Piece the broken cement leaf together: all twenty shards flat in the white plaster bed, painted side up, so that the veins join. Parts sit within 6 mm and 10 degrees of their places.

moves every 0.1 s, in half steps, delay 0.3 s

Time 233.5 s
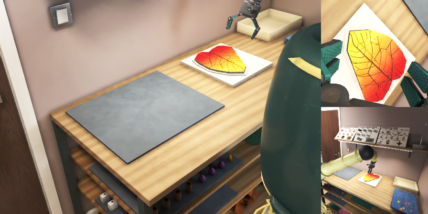C534 R589662644465592484413474542112e701563589

hold
hold
hold
hold
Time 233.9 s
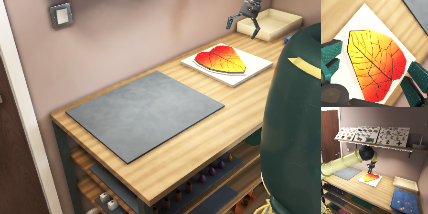C534 R589662644465592484413474542112e701564589

hold
hold
hold
hold
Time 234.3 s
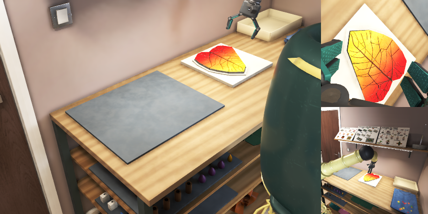C534 R589662644465592484413474542112e701564589

hold
hold
hold
hold
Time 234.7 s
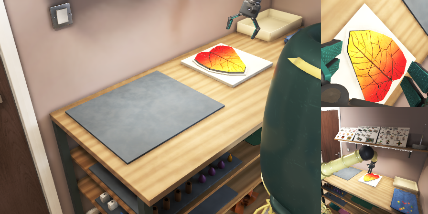C534 R589662644465592484413474542112e701564589

done
